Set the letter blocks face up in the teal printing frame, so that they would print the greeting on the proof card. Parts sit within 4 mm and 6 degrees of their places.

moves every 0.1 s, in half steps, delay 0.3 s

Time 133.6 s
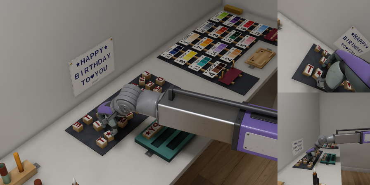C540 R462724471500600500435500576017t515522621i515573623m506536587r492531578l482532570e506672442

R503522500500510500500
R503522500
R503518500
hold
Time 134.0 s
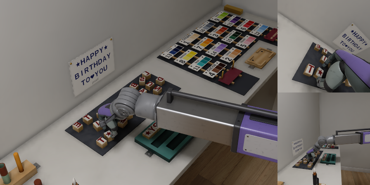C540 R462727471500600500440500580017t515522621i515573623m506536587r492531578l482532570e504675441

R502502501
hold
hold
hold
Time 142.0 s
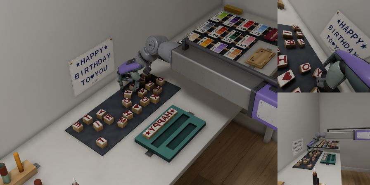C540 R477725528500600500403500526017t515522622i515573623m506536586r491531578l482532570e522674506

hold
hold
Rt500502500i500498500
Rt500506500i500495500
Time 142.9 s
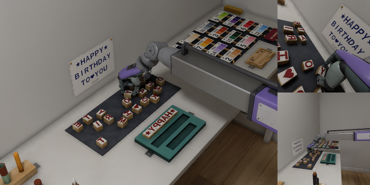C540 R477730528500600500403500526011t515526622i515569623m506536586r491531578l482532570e522677506

Rt501513496i502487498m501498496l502499496
Rm501498496r500499496
R503490500m500498496r500499496l502499496
R503478500m500498496r500499496l501499496
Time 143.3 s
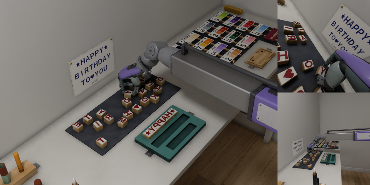C540 R477730528500600500403500526009t515527622i516567623m507535583r491531576l483531567e522677506

R504460495500502500500m500499496r500499496l501499496
R508448486500504500500m500499496r500499496l501500497
R520450455500508500500m500499496r500499496l501500497
R534462423500514500500m500499496r500499496
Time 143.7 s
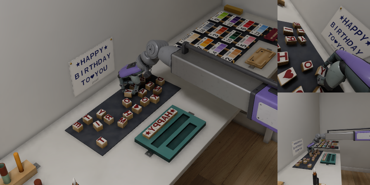C540 R477726528500600499404500526008t515527622i516566623m507533579r492529572l484530562e522675506

R543480396500518500500m500499496r500499496l500500498
R546490385500522500500
R547496384500522500500m500500497r500500496l500501499
R547498384500522500500
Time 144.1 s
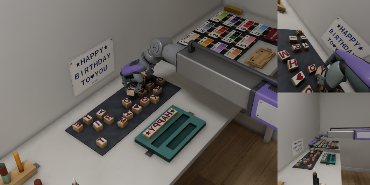C540 R482719515500600500406500534007t515527622i516566623m507532574r492528568l484530559e527668491

R548498382500522500500
R548498382498522499500t502512497m500501498r500500497l500501500
R547498384498520499500
R548500386498520499500
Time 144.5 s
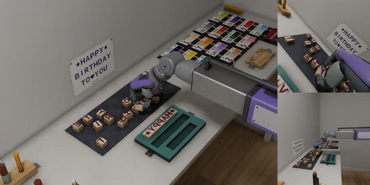C540 R491719493499600500412499548007t515527622i516566623m507532571r492528566l483531557e537668466

R543504396500518500500
R537508411500516500500
R526512437498512499500
R517512463498508499500
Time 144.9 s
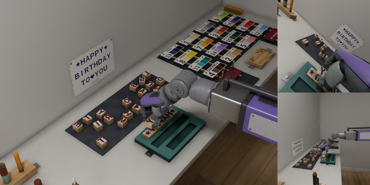C540 R499719471499600500419499559008t516526622i516566623m507533570r492528564l483531557e545668444

R506508485
R504502495
hold
hold
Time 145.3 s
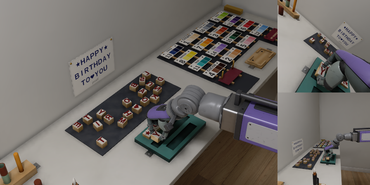C540 R503722462500600500423500564008t516526622i516566623m507533570r492528564l483531557e549670434

R500510503
R502520504
R502524504
R502520501
R501516498
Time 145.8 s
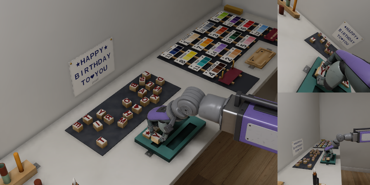C540 R503724462500600500423500564008t516526622i516566623m507533570r492528564l483531557e548672435

R500514497
hold
hold
hold
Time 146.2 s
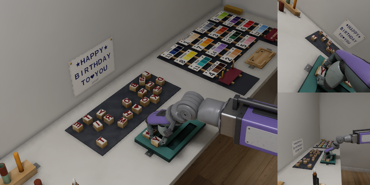C540 R503727462500600500423500564008t516526622i516566623m507533570r492528564l483531557e548675434

R503502500t501510498i501492499
R501506498t500503499i500497499r500500499
Rt500499500i500501500r500500501
Rr499500500
Ri500501500r500500499
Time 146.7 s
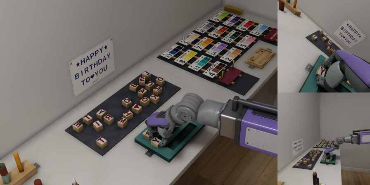C540 R502729462500600500423500564009t516525622i516566623m507533570r492528564l483531557e548676434

Rt501499500i500501500r500500499
R503500500t501496500i500503500
R506500499t501494500i500506500m500500504r500500503l500499504
R507500497t500493500m500501505l500500504
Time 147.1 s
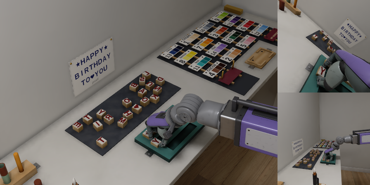C540 R502729462500600500423500564010t515525622i516568623m507533570r492528565l483531557e548676434

R507496497i499503500m500502511r499502507l500500509
R504484498t499496500m500501506r499501506l500500505
R503472502500502500500t499499500m500501504l500501508
R499462519500512500500t499503500i500499500m499501506r500501503l500501506
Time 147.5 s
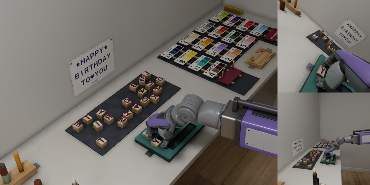C540 R503729461500600500423500564019t516520622i515574623m507533575r492529569l483531561e549676434

R494460543500526500500r500501503l500502506
R487470572500546500500t500503500r500501502l500501502
R484484594500560500500t500502500m500501503r500501502l500501502
R481494608502568501500m500501502
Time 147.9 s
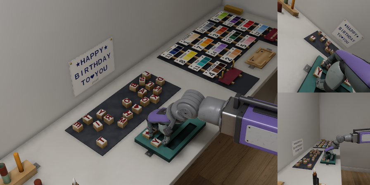C540 R503723464500600500428500570019t515520622i515573623m506535583r492530576l482532569e547671435

R482498613502572501500m500501502
R482500613500572500500m500501501
R482498613501574498500
R481498615501574498500
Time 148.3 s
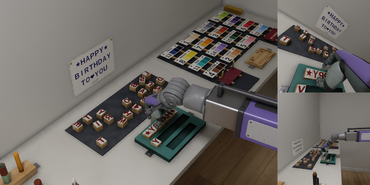C540 R499721483500600499463500593017t515522622i515573623m506536586r492531578l482532570e535670446

R481498612503574500500
R481500612503572500500
R482502610501572498500
R483506601500564500500
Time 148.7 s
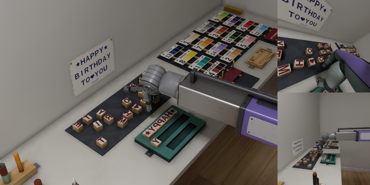C540 R495721505500600499510501600018t515522622i515573623m506536587r492531578l482532570e518669463

R485508588500556500500
R491510563501540498500
R496512539501526498500
R500508517
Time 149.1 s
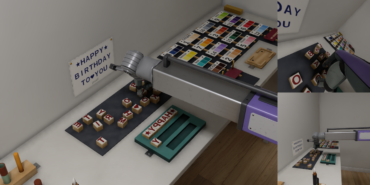C540 R492722524499600499551501586018t515522622i515573623m506536587r492531578l482532570e501671484

R503502507500504500500
hold
hold
hold
